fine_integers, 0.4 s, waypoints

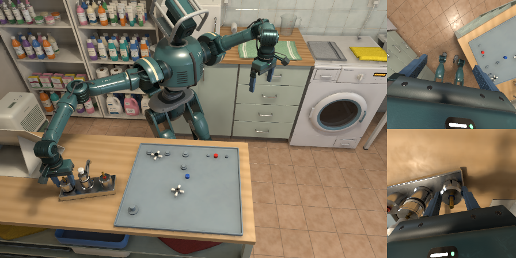R 185 -755 929, 0 1 -100, -55 -84 -1, 49. L 494 86 1192, 0 0 -100, 0 -100 0, 110. Base. Camera 1053 -779 1837, -56 48 -68, 66 75 -2
18499,-75534,92936,-30028,8937,92,4926,49424,8629,119151,31414,3,0,11000,0,0,0

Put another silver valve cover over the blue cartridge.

18408,-75535,92575,-30035,8937,94,3432,49423,8633,119150,31416,2,0,11000,4,4,0
